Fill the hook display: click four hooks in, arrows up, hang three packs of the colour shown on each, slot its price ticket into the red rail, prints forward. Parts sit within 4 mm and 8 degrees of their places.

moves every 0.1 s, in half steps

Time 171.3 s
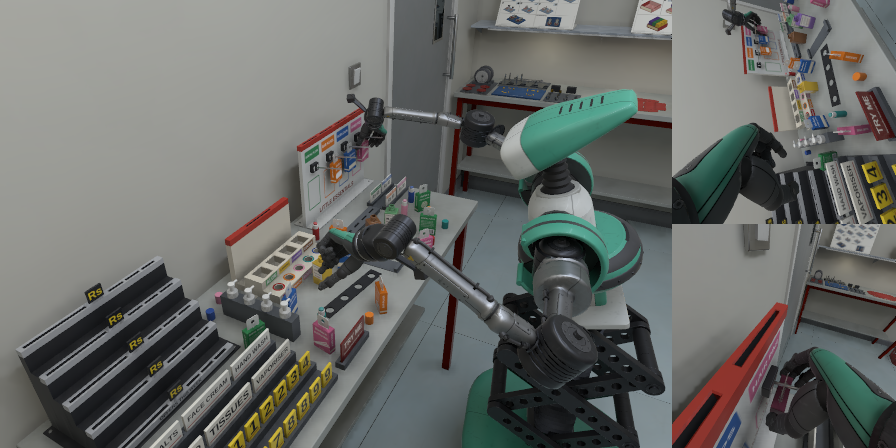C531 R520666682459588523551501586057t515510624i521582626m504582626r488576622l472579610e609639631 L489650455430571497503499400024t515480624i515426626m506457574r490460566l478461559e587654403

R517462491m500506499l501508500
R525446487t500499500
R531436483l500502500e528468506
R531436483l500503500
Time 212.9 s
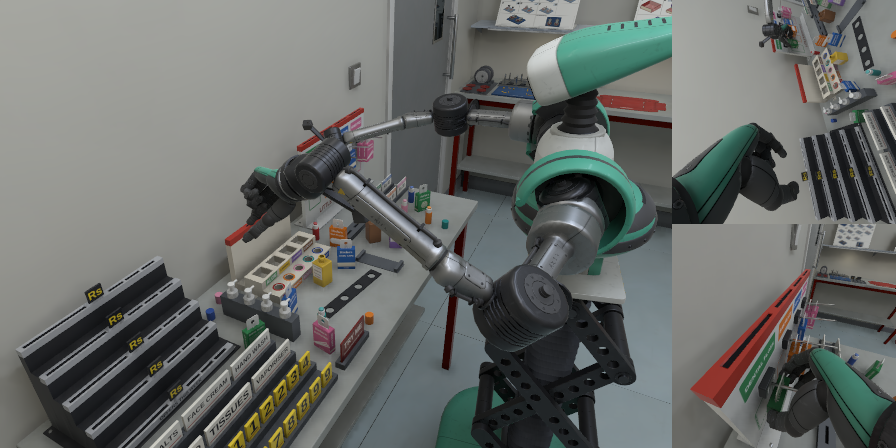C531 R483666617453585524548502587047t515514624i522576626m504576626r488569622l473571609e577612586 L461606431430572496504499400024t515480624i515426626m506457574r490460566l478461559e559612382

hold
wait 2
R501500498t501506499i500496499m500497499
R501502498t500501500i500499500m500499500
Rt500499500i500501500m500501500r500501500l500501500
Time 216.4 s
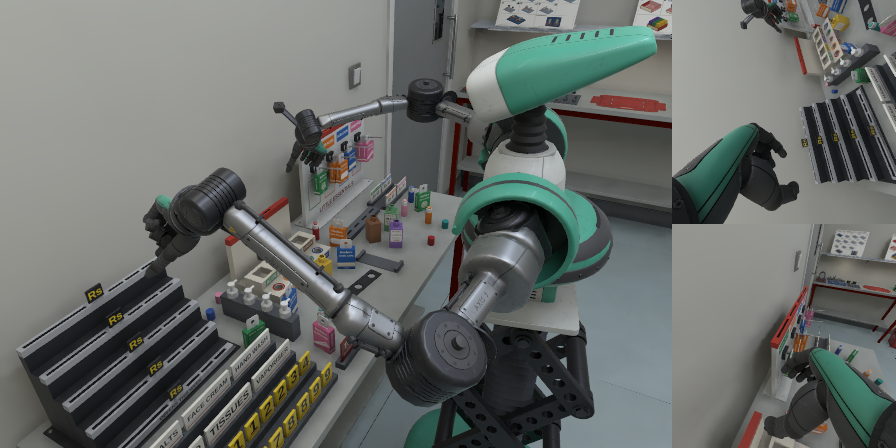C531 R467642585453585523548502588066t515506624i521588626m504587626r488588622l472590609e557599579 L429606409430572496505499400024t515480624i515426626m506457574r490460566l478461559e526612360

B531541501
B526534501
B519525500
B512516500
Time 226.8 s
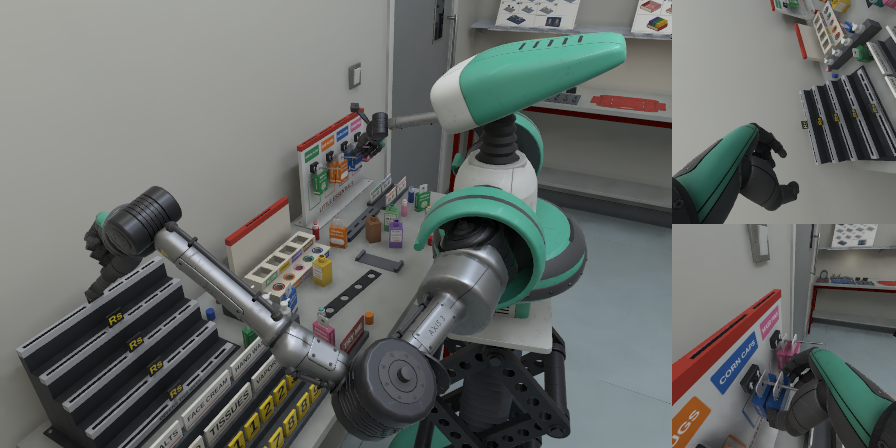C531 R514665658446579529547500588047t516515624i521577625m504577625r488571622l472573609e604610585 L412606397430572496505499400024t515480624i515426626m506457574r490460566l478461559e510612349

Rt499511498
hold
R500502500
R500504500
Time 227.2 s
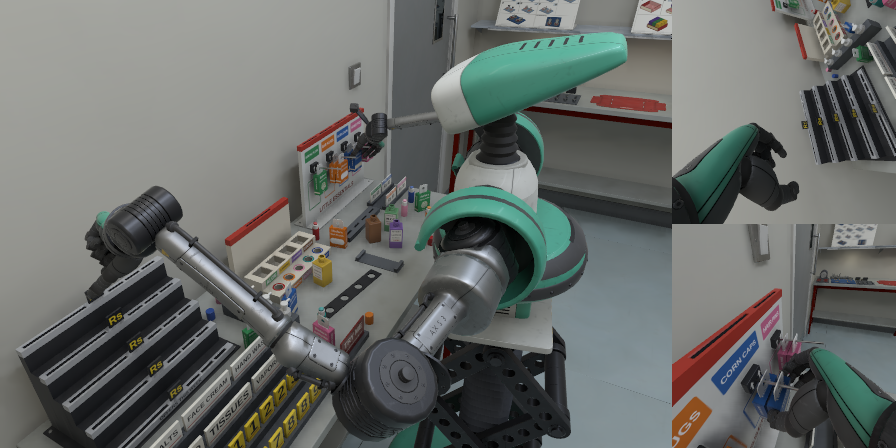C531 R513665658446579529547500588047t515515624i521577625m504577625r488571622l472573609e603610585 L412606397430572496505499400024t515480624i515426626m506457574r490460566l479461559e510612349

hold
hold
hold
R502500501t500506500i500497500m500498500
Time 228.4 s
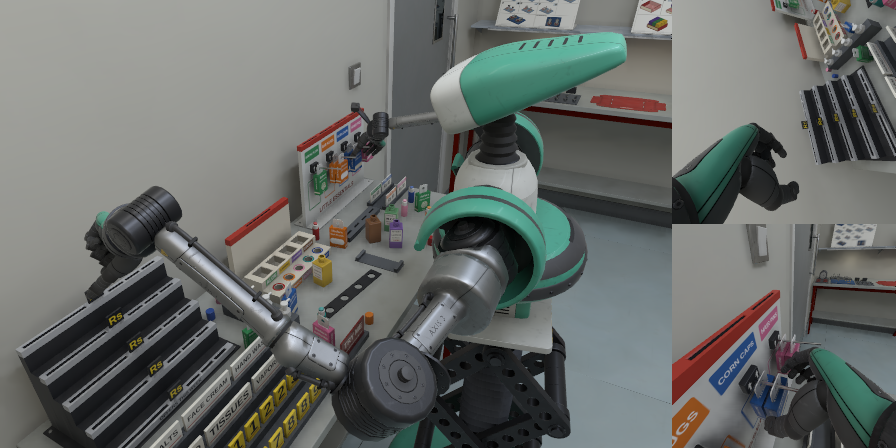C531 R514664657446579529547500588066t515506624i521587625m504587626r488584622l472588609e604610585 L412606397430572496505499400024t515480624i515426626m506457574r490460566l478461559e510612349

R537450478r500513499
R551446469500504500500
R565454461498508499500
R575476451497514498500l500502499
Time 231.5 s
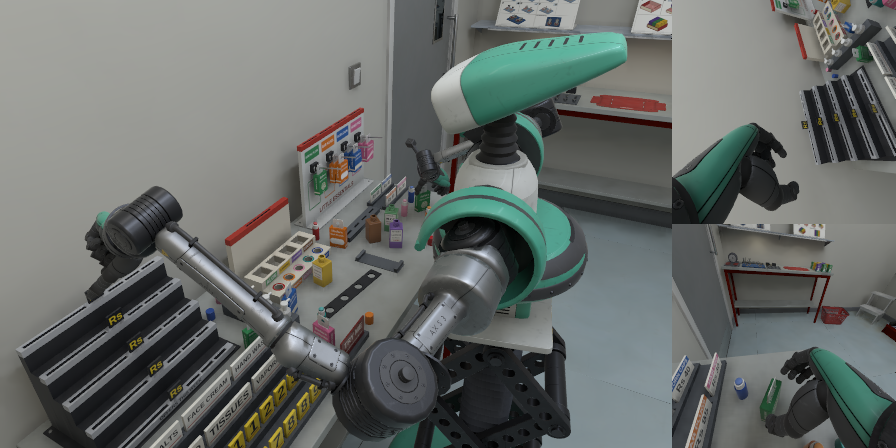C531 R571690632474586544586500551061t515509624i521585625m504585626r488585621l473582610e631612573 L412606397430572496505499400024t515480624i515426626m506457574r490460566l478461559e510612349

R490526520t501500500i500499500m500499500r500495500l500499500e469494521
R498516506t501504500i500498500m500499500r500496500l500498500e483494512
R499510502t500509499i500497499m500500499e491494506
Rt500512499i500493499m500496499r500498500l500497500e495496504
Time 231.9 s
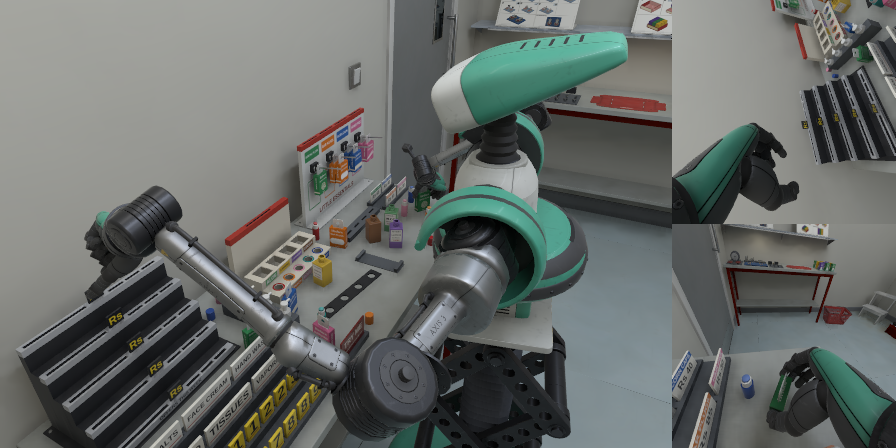C531 R569696636473586544585500552049t515515624i521579625m504580625r488576621l473578609e626611576 L412606397430572496505499400024t515480624i515426626m506457574r490460566l478461559e510611349

Rr500498500
Rt500511499i500493500m500495500r500497500l500497500
Ri500492500
hold
R500496500
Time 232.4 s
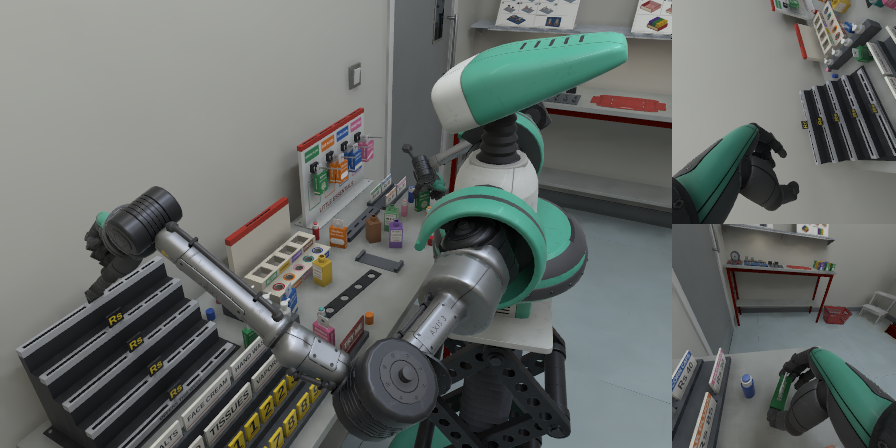C531 R569696636473586544585500552047t515516624i521578626m504578626r488573621l473575609e626611576 L412606397430572496505499400024t515480624i515426626m506457574r490460566l478461559e510611349

R500486500
R500462500
R500440500
R497416498
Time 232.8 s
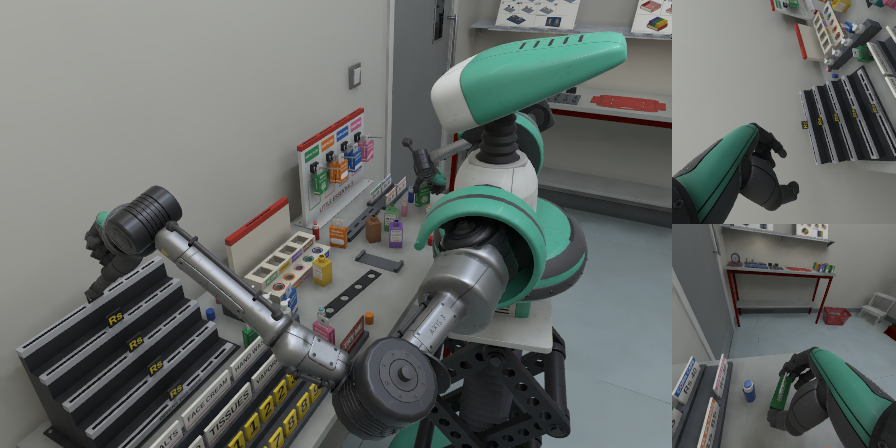C531 R569691636474586544585500552047t515516625i521578626m504578626r488573621l473574609e629610574 L412606397430572496505499400024t515480624i515426626m506457574r490460566l478461559e510611349

R494404495500498500500e531498476
R478408489500494500500e525502481
R459424481500490500500
R434448468500486500500
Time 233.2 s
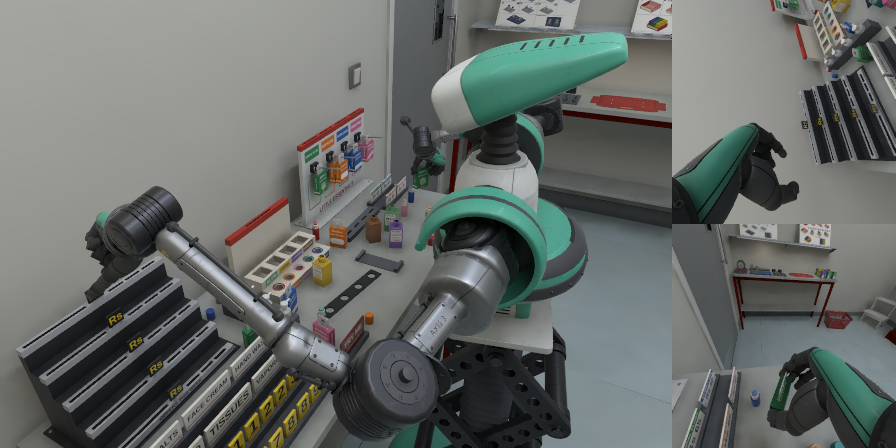C531 R565671633472586543583500555047t515516625i521578626m504578626r488573621l473574609e634610570 L412606397430572496505499400024t515480624i515426626m506457574r490460566l478461559e510612349

R413468456500482500500
R402484451500478500500
R397488447500476500500t502511499i499493499
R397490447500476500500
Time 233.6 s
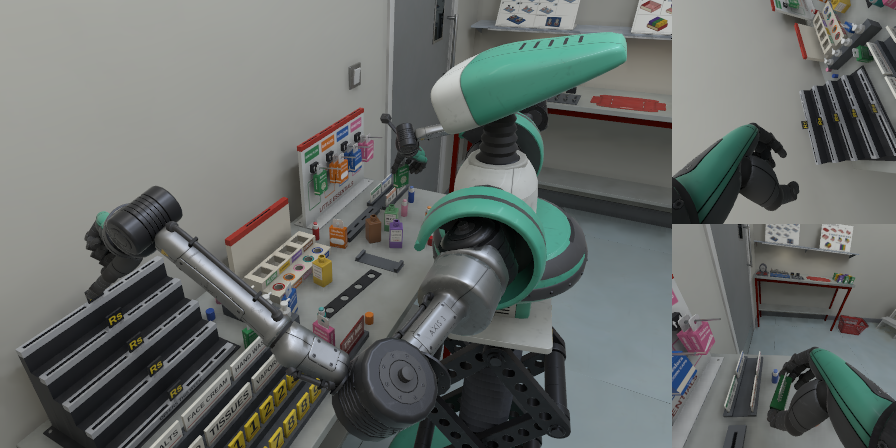C531 R545666623466586538574500567047t515516625i521578626m504578626r488573621l473574609e625610577 L412606397430572496505499400024t515480624i515426626m506457574r490460566l478461559e510612349

R397490447500478500500
R397490447500478500500
R397490447500478500500
R398490453499478502500
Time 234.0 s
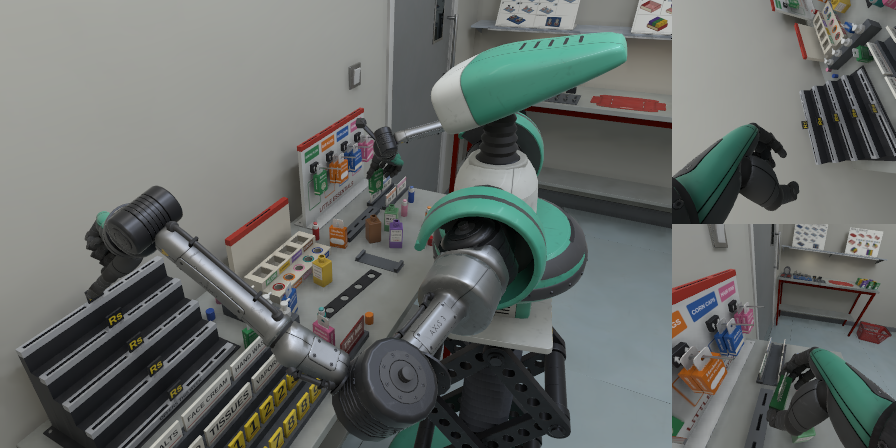C531 R524664611461586533563499578047t516516625i521578626m504578626r488573621l473574609e609610584 L412606397430572496505499400024t515480624i515426626m506457574r490460566l478461559e510612349

R403492462499480502500
R414496477500484500500
R430498492500490500500t500512498e440496510
R453500502
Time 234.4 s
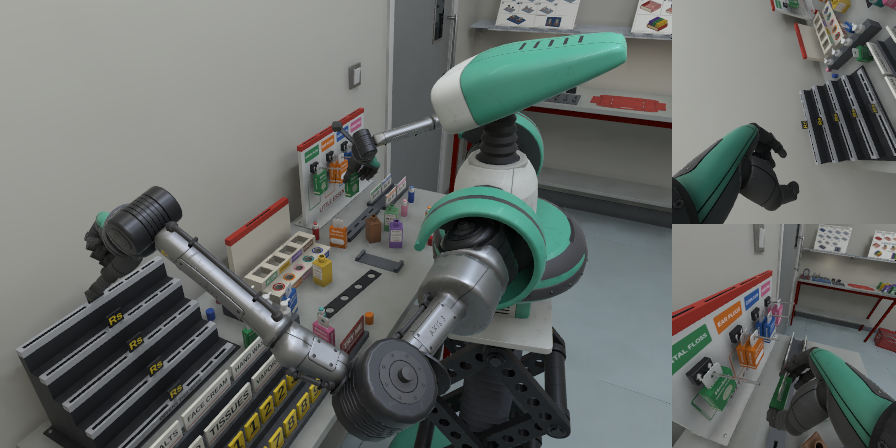C531 R505663605458586528554499584047t516516625i521578626m504578626r488573621l473574609e594611586 L412606397430572496505499400024t515480624i515426626m506457574r490460566l478461559e510612349

R474500508500498503500
R491502506
R498500503
hold
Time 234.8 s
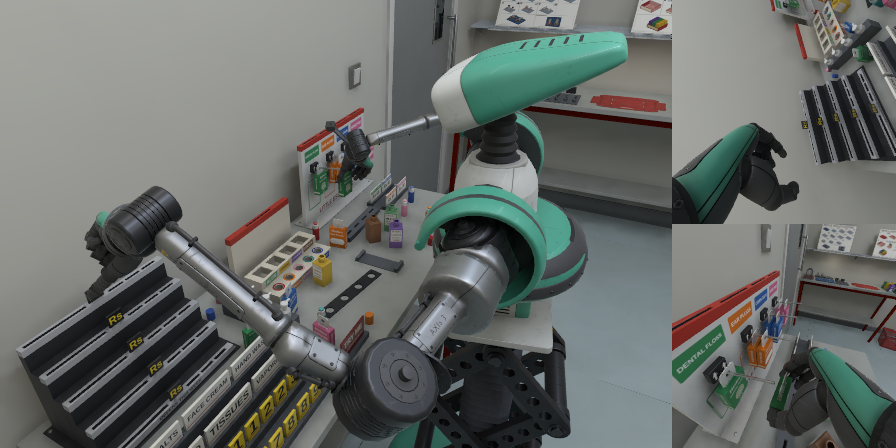C531 R502663606456586527553500585047t516516624i521578626m504578626r488573621l473574609e591610587 L412606397430572496505499400024t515480624i515426626m506457574r490460566l478461559e510611348

hold
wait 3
R499498502500496500500
R495496504500494503500
R487496508500492503500
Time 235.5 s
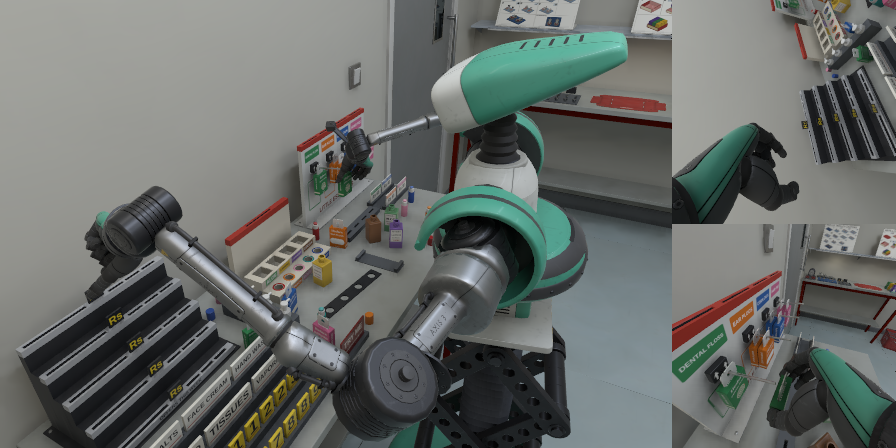C531 R501663606455586526551500586047t516516624i521578626m504578626r488573621l473574609e592610587 L412606397430572496505499400024t515480624i515426626m506457574r490460566l478461559e510611348

R478498513500492503500
R466502522500494503500
R455506526t499511499i500493499
R453508529
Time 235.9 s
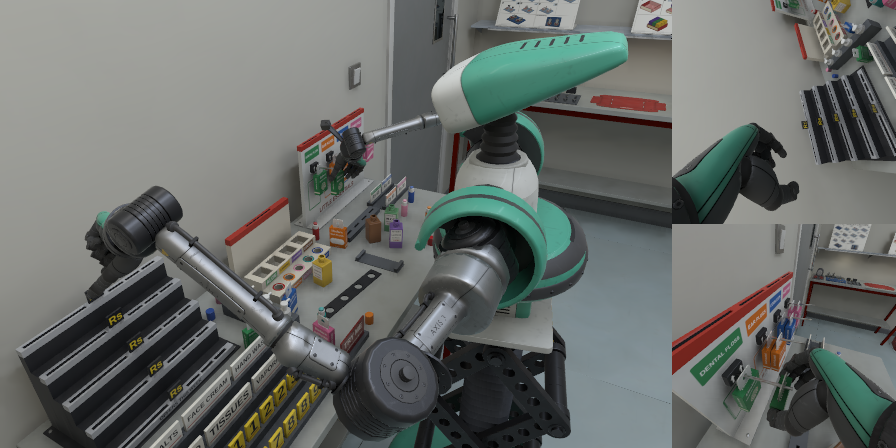C531 R494663610453585525548501588047t515516624i521578626m504578626r488573621l473574609e588610587 L412606397430572496505499400024t515480624i515426626m506457574r490460566l479461559e510611348

R457506527
R470502520
R483500509
R493500502
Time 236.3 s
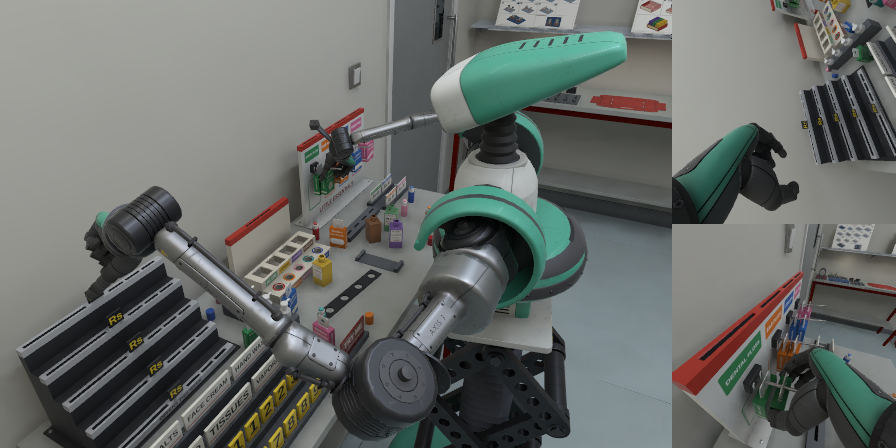C531 R488664614453585525548501588047t514516625i521577626m504578626r488573621l473574609e582611586 L412606397430572496505499400024t515480624i515426626m506457574r490460566l478461559e510611349

hold
R500502500t502512498
R500504500
R500504500
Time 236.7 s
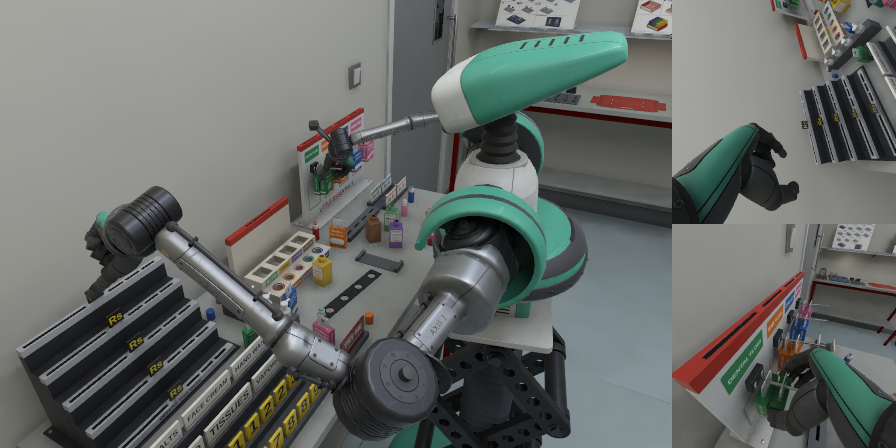C531 R487665614453585525548501588047t515516624i521578626m504578626r488573621l473574609e581611586 L412606397430572496505499400024t515480624i515426626m506457574r490460566l478461559e510611348

hold
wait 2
R501500498t500506500i500497500m500498500
R500502500t499500500i500499500m500499500
Rt500499500i500501500m500501500r500501500l500501500
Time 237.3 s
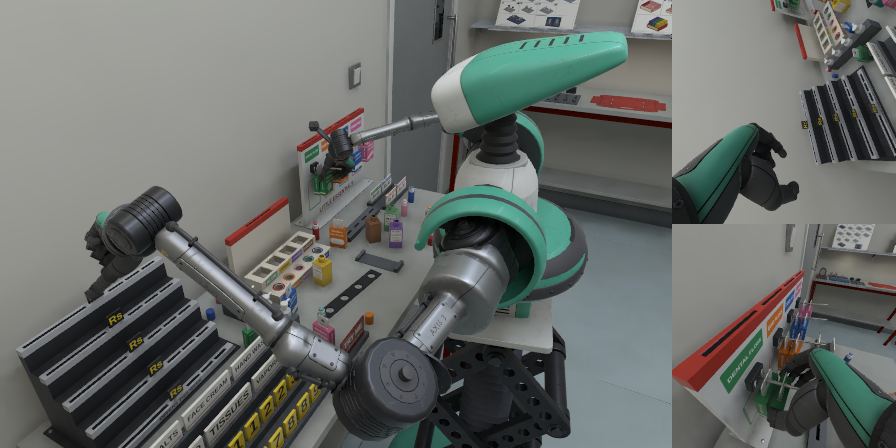C531 R487665614453585525548501588049t515515625i521578626m504578626r488573621l473574609e581611586 L412606397430572496505499400024t515480624i515426626m506457574r490460566l478461559e510611348

Rt500499500i500502500m500502500r500502500l500502500
Rt500499500i500503500m500503500r500503500l500503500
R501500498t500498500i500503500m500503500r500504500l500504500
R505492496t500492500i500507500m500507500r500513500l500513500
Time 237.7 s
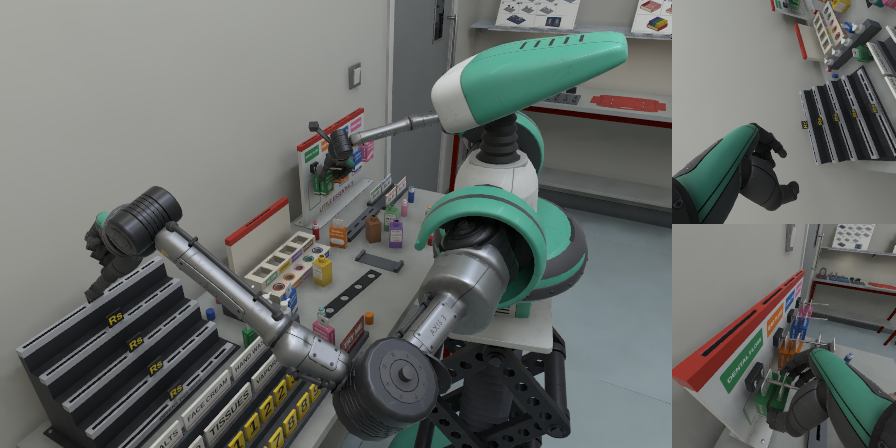C531 R487665614453585525548501588052t515513625i521581626m504581626r488575621l473577609e581611586 L412606397430572496505499400024t515480624i515426626m506457574r490460566l478461559e510611348

R511480496t500487500i500512500m500512500r500517500l500516498
R520462490t500486500i500513500m500513499r500518500l500515496
R529448482500502500500l500508497
R532442471500508500500
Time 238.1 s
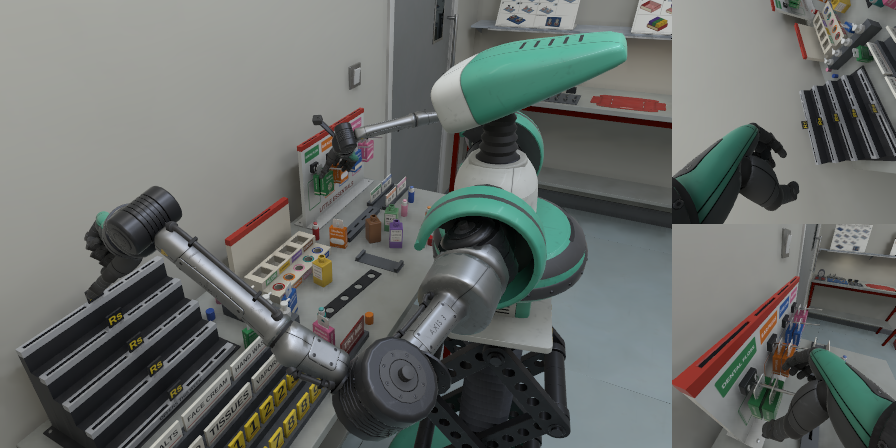C531 R490660613453585525548501588079t515500625i521594626m503594626r488594622l473592608e585610587 L412606397430572496505499400024t515480624i515426626m506457574r490460566l478461559e510611349

R528448463498516499500
R515468454500530497500e466488499
R504490445498544496500e432490496
R491508443499552494500e407496490
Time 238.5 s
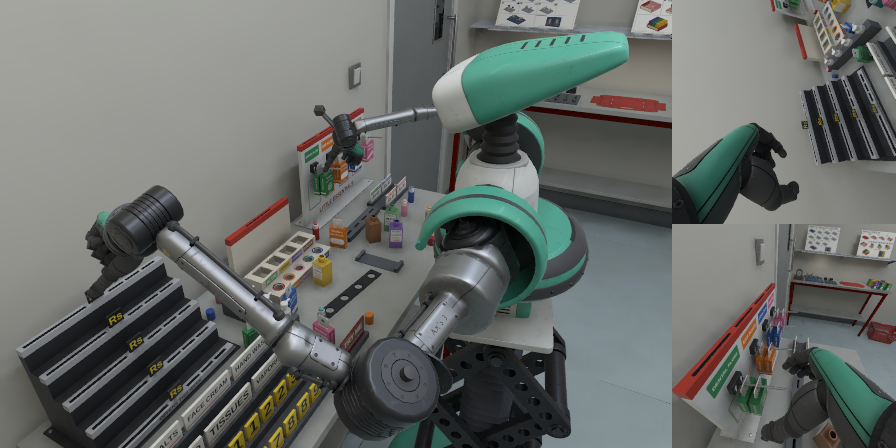C531 R495651605458585531561501579084t515497625i521596626m503596625r488597622l472597606e580608586 L412606397430571496505499400024t515480624i515426626m506457574r490460566l478461559e510611349

R485520441496554495500e401486482
R483526439496556495500e398458473
R486524439498560496500e396442461
R487522438498564496500e398450453
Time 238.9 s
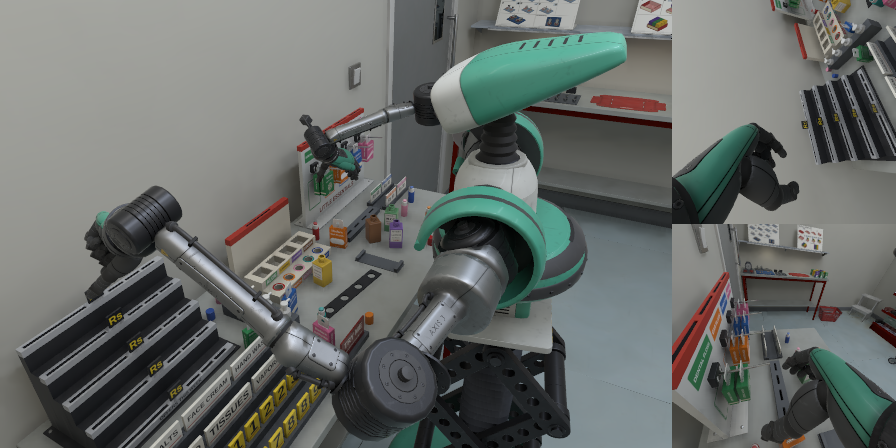C531 R493657591477587543589501545084t515497625i521596626m503596625r488597622l472597606e559601581 L412606397430572496505499400024t515480624i515426626m506457574r490460566l478461559e510612349

R484522438497564498500e406470449
R484526438494562498500e418490450
R484526438493562500500e432502454
R485528441494560501500e444510458
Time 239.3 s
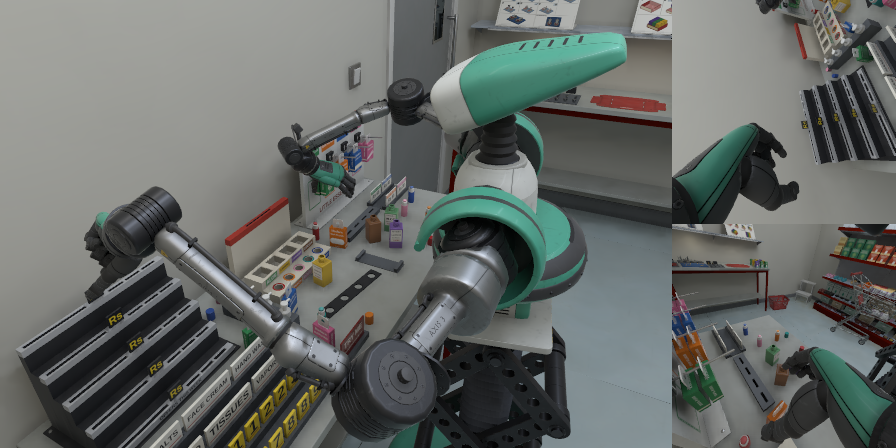C531 R491662578499589546600500501084t515497625i521596626m503596625r488597622l472597606e543597570 L412606397430572496505499400024t515480624i515426626m506457574r490460566l478461559e510612349

R487530445494558501500e452522464
R491540458496550499500e469532474
R498548476497538500500
R504556498497522500500
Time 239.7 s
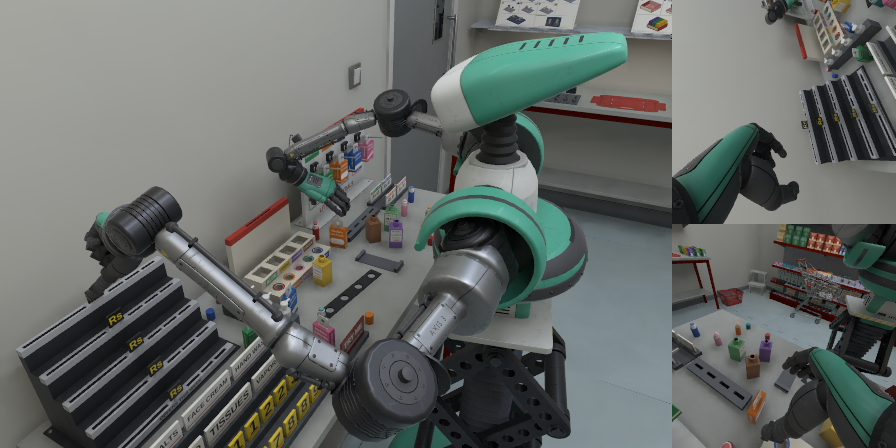C531 R490670569515590541594500465084t515497625i521596626m503596625r488597622l472597606e535603564 L412606397430572496505499400024t515480624i515426626m506457574r490460566l479461559e510612349

R509558514497510500500
R509548517
R508532513
R505516506
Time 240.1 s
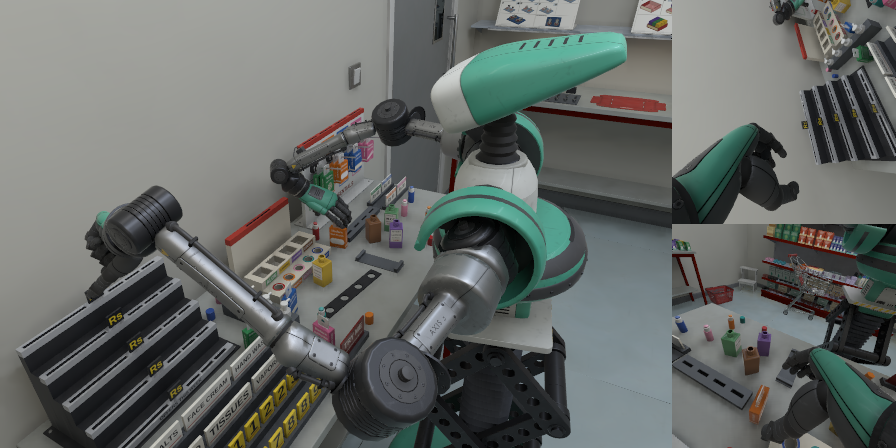C531 R491680572517590539592499461084t515497625i521596626m503596625r488597622l472597606e535609564 L412606397430572496505499400024t515480624i515426626m506457574r490460566l478461559e510612349

hold
hold
hold
hold
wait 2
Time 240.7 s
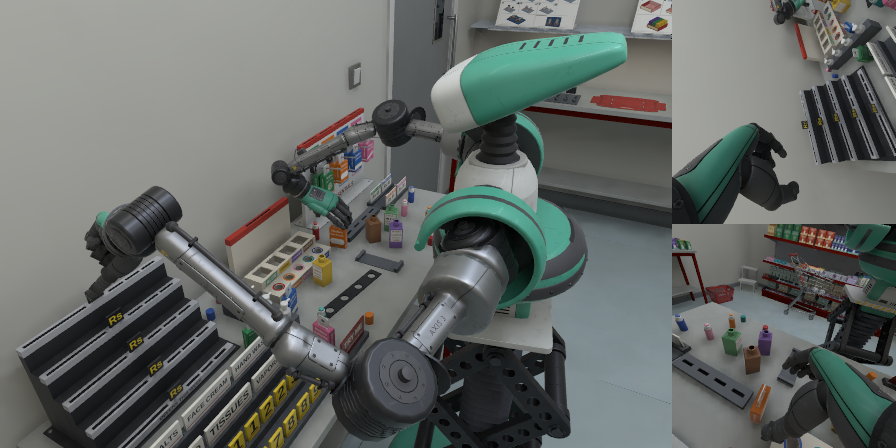C531 R492681572517591539592500461084t515497625i521596626m503596625r488597622l472597606e535609564 L412606397430572496505499400024t515480624i515426626m506457574r490460566l478461559e510612349

R504520511t500503500i500498500m501496500r500496500l500497501
R509544524500498503500t500509500i500492500m501490500r500491500l500492503
R513562532t500511500i500490500m500488500r500488500l500491503
R515562534500498500500t500511500i500490500m500488500r500488500l500490502
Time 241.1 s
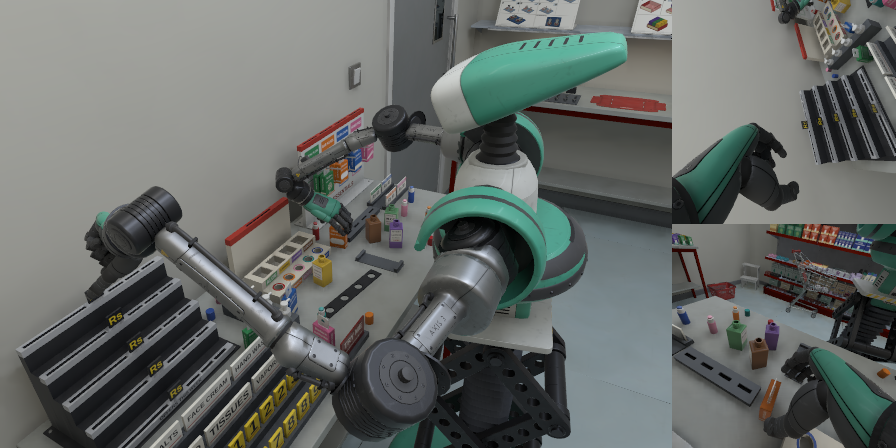C531 R493688576516591539592501462068t515505625i521589626m504587625r488588622l472590609e535613564 L412606397430572496505499400024t515480624i515426626m506457574r490460566l478461559e510612349

R511548526500498500500t500510500i500490500m500488500r500488500l500488500
R506530515t500510500i500490500m500493500r500490500l500490500
R502516504t500509500i500494500m500495500r500495500l500496500
R502510501t500497500i500495500m499500500r500497500l500498500
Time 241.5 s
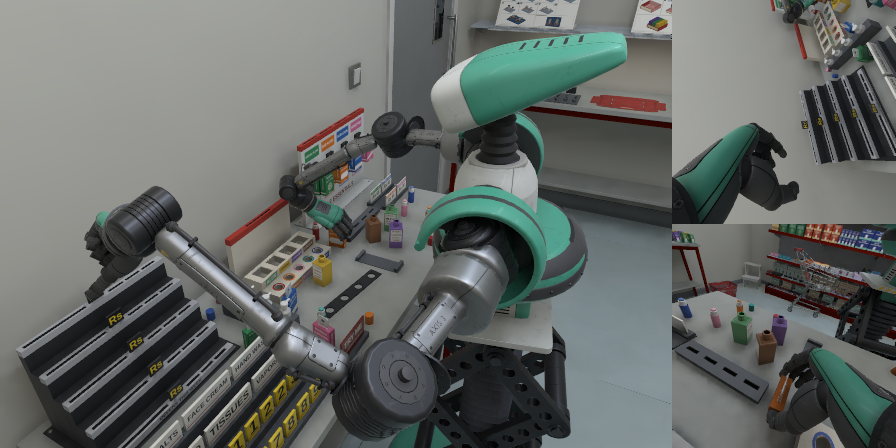C531 R494696580515591539593501463049t515514625i521578626m504578625r488576622l472578609e535617564 L412606397430572496505499400024t515480624i515426626m506457574r490460566l478461559e510612349

R500506500t500501500i500498500m500498500r500497500l500497500
Rt500507499i500496499
Rt500513498i500496499m500497499
R500500500
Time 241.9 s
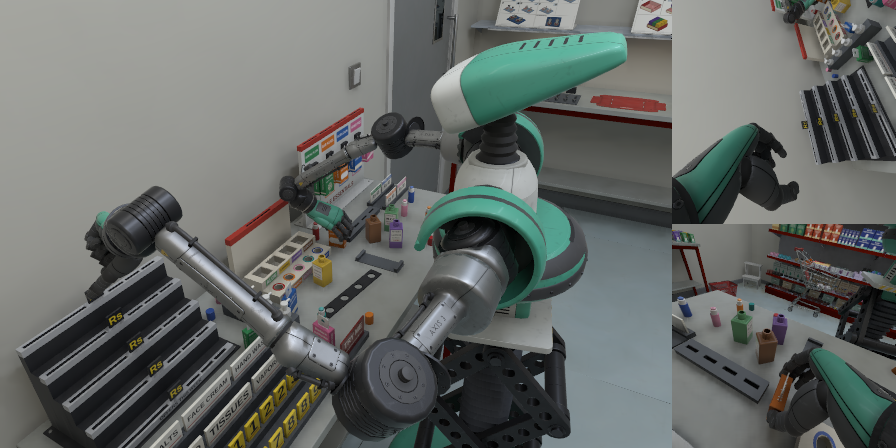C531 R494697580515591539593501463048t515515624i521577625m504577625r488573622l472575609e535617563 L412606397430572496505499400024t515480624i515426626m506457574r490460566l478461559e510612349

Rt500512498i500493499m500494499r500497500l500497500
R501494498i500492499
R500484500
R500464500
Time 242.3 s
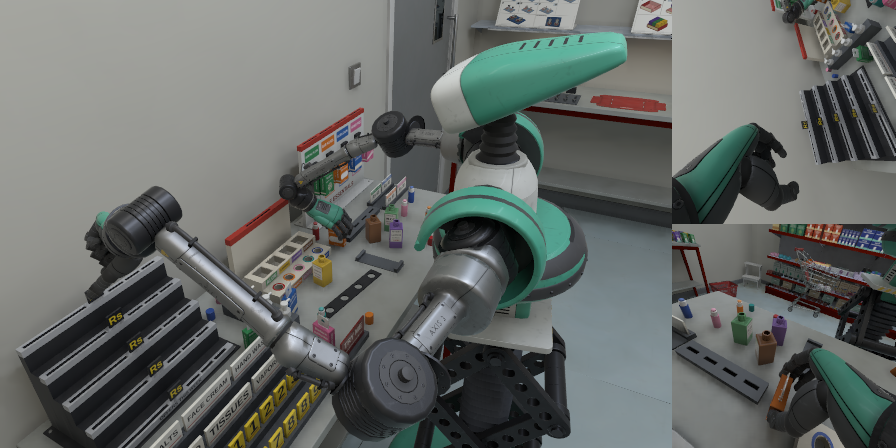C531 R494695580515591539593501463047t515515624i521577625m504577625r488570622l472572609e535616564 L412606397430572496505499400024t515480624i515426626m506457574r490460566l478461559e510612349

R502446501
R502424501
R500410503500498500500
R506408509500492500500
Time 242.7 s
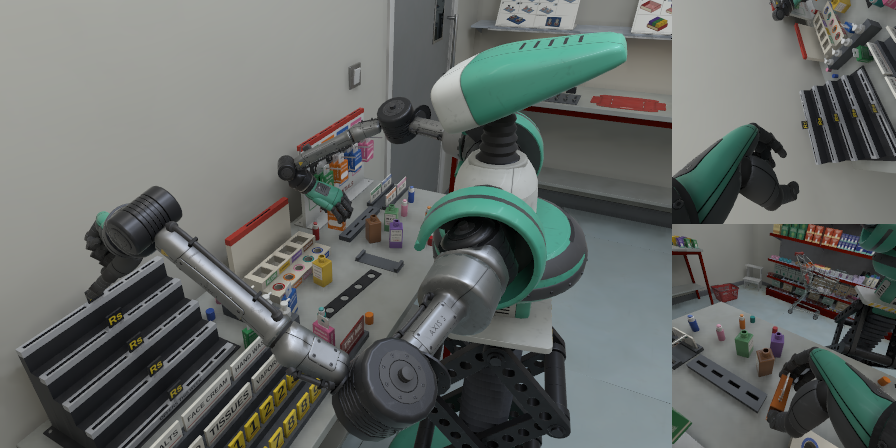C531 R494679581514591540593501464047t515515624i521577625m504576625r488570622l472572609e539608568 L412606397430572496505499400024t515480624i515426626m506457574r490460566l478461559e510612349

R514420518498482499500e531448521
R526442532498468499500e538454526
R535464547498456499500e551460532
R544480558500448500500
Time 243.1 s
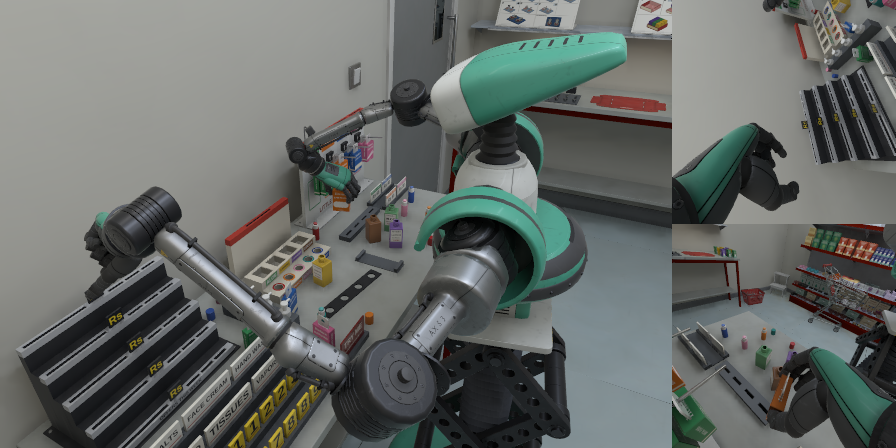C531 R500668588504591541599501489047t515515624i521577625m504576625r488570622l472572609e547599574 L412606397430572496505499400024t515480624i515426626m506457574r490460566l478461559e510612349

R546488562500442500500
R548490566500440500500
R546490565500440500500
R546492565499440502500
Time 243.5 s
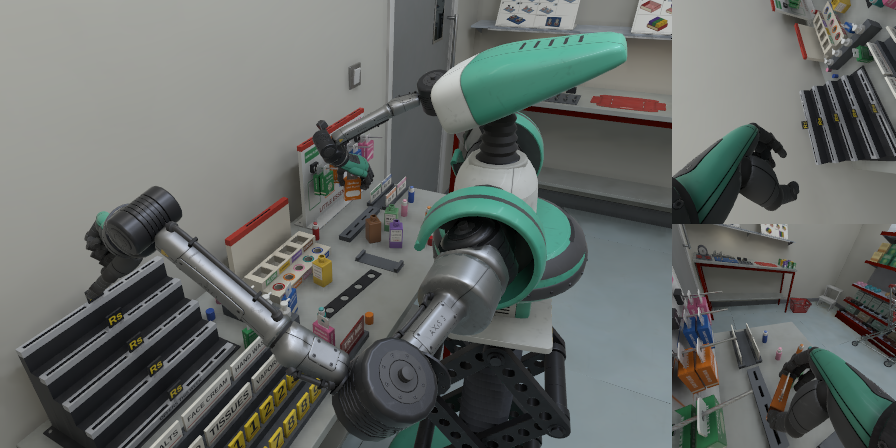C531 R508666602486591540595501532047t515515624i521577625m504576625r488570622l472572609e565595582 L412606397430572496505499400024t515480624i515426626m506457574r490460566l478461559e510612349

R544492564497440500500e624526529
R544492564497438500500e631554522
R544492564500440500500t502512499e634564509
R539492565502444501500
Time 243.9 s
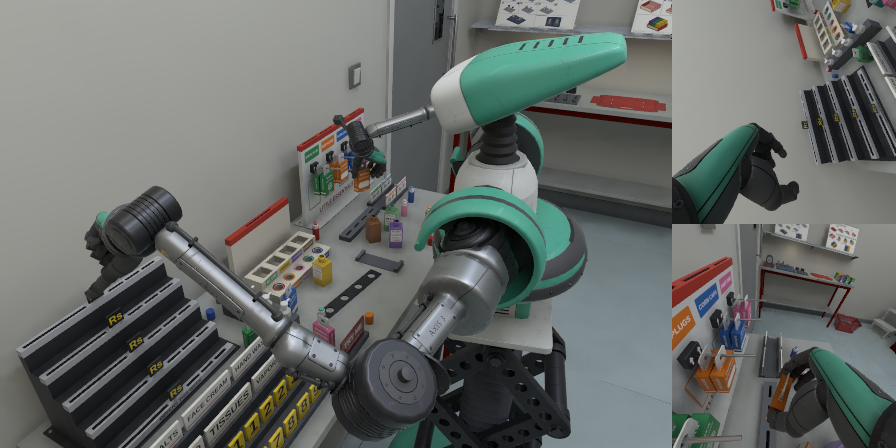C531 R517664615470591529573501569047t516515624i521577625m504576625r488570622l472572609e592604586 L412606397430572496505499400024t515480624i515426626m506457574r490460566l479461559e510612349

R526492562502450501500
R508494556502462501500
R493500545502476501500
R484502531500488500500
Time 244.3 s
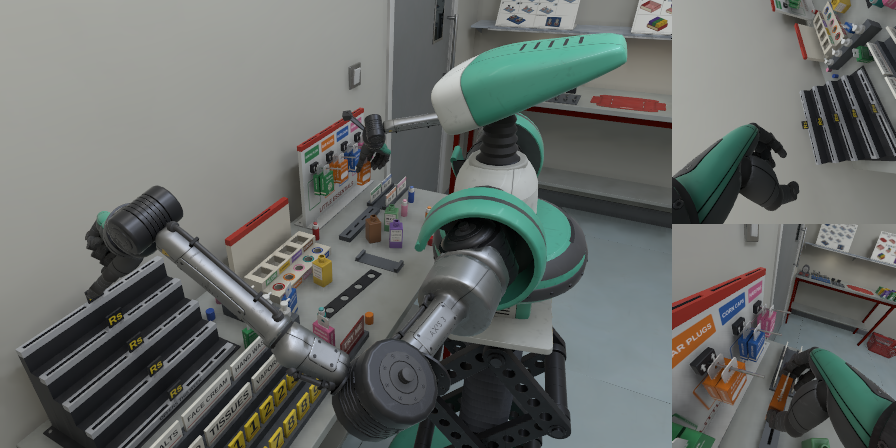C531 R518663625464591522555501584047t516515624i521577625m504576625r488570622l472572609e606611585 L412606397430571496505499400024t515480624i515426626m506457574r490460566l478461559e509612349

R484504518500496500500
R490502507
Rt499512499
hold
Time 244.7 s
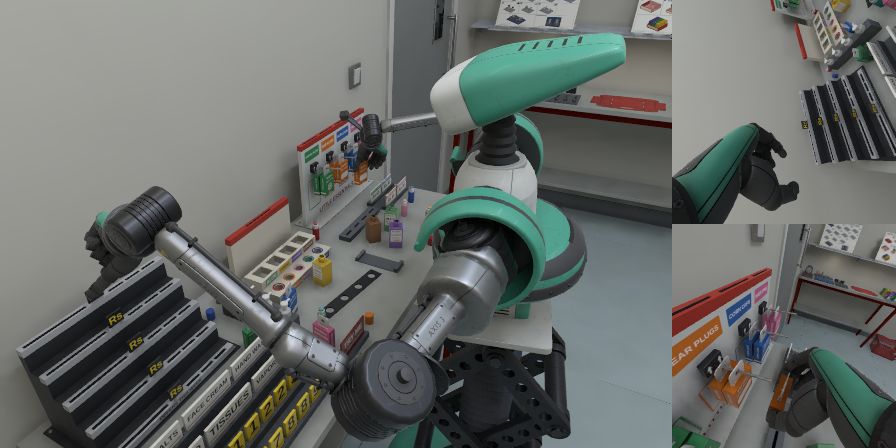C531 R516664627464591522553501585047t516514624i521577625m504576625r488570622l472572609e604610585 L412606397430572496505499400024t515480624i515426626m506457574r490460566l478461559e509612349

hold
hold
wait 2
R497498500500498500500
R495498504500496500500
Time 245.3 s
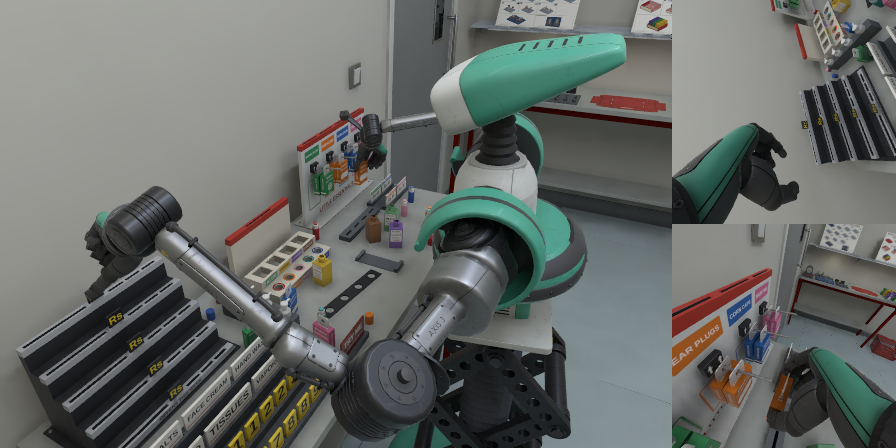C531 R515664627463591521552501585047t515514624i521577625m504576625r488570622l472572609e604610585 L412606397430572496505499400024t515480624i515426626m506457574r490460566l478461559e509612349

R491498508503492500500
R486498512503490500500
R477500517501492498500
R470502520498494499500
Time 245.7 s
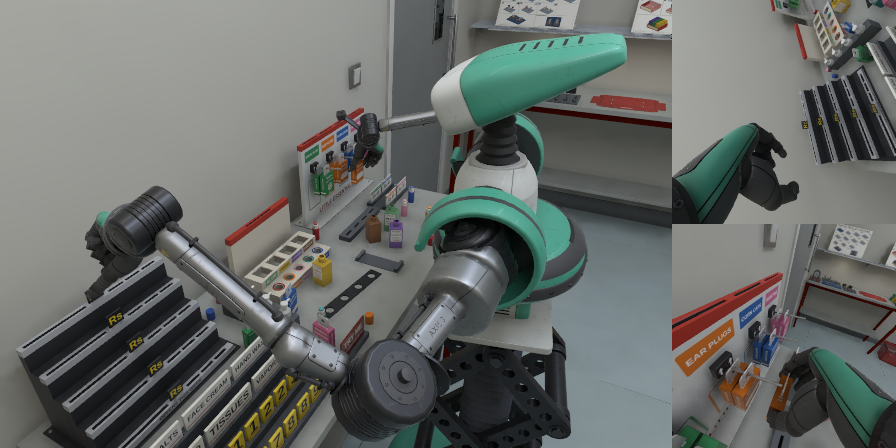C531 R512664630463591520547500588047t515514624i521577625m504576625r488570622l472572609e602609585 L412606397430572496505499400024t515480624i515426626m506457574r490460566l478461559e509612349

R466504522498498496500
R466504522
R474502518500500497500
R486500509
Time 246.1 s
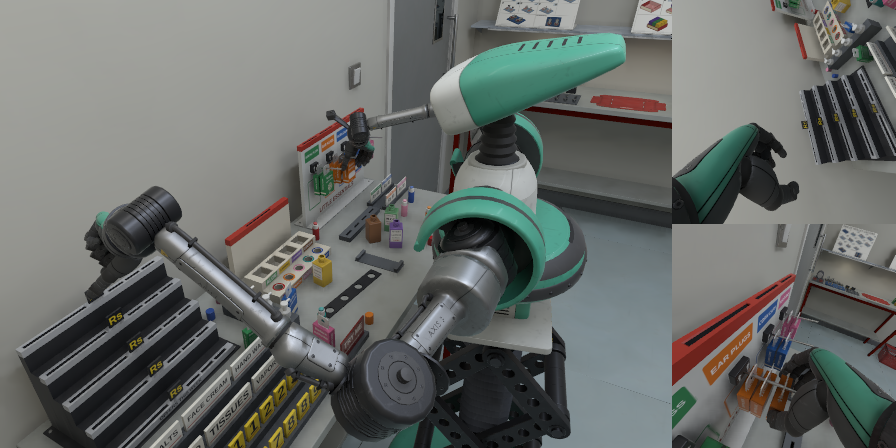C531 R505665634465592519546499589047t515514624i521577625m504576625r488570622l472572609e594605586 L412606397430572496505499400024t515480624i515426626m506457574r490460566l478461559e509612349

R495500504
R500500500500500500500
R501502498
R500504497
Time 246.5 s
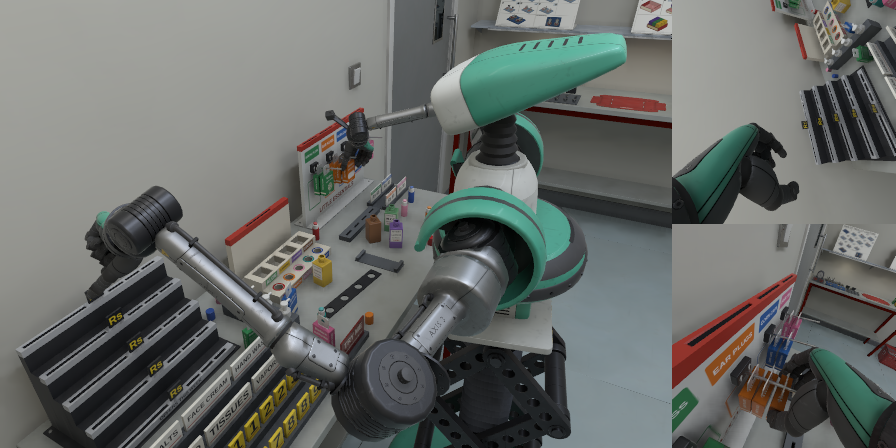C531 R505665634465592519546500589047t515514624i521577625m504576625r488570622l472572609e593605586 L412606397430572496505499400024t515480624i515426626m506457574r490460566l478461559e509612349

hold
Rt501512498i499494499
hold
hold
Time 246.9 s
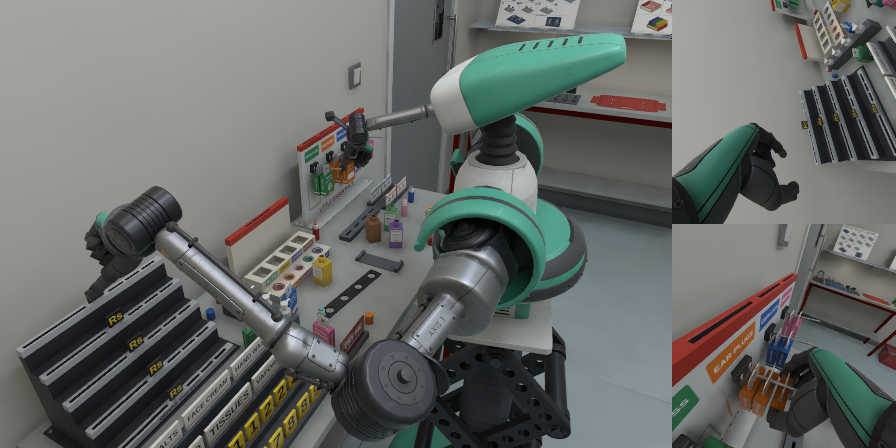C531 R505665634465592519546499589047t515515624i521577625m504576625r488570622l472572609e592605586 L412606397430572496505499400024t515480624i515426626m506457574r490460566l479461559e509612349

R500500500t501506500i500497500m500497500
R500502500t500500501i501500500m501500500
Rt500499500i500501500m500501500r500501500l500501500
R502502501t499499500i500502500m500502500r500502500l500502500
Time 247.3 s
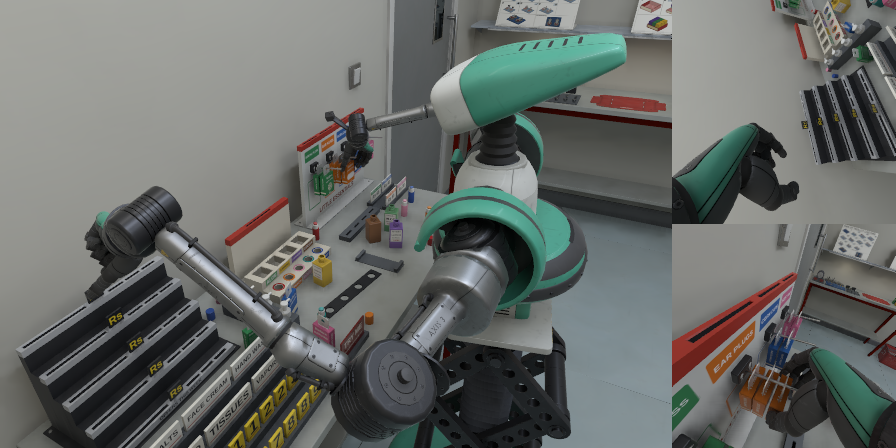C531 R505665634465592519546499589050t516512625i521578625m504577626r488570622l472573609e592605586 L412606397430572496505499400024t515480624i515426626m506457574r490460566l478461559e509612349

Rt499498500i500502500m500502500r500503500l500503500
Rt500498500i500503500m500503500r500504500l500504500
R502492497t500493500i500508500m500509500r500513500l500513500
R506478495t500489500i500513500m500513500r500518500l500518498
